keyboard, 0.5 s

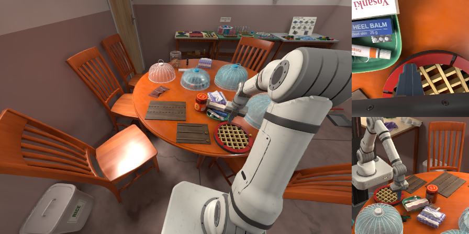R 338 549 487, 0 100 0, 88 0 -47, 0. Camera 597, 0 73 68, 100 0 0

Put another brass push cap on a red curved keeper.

> a58 r27 s47 e13 z23
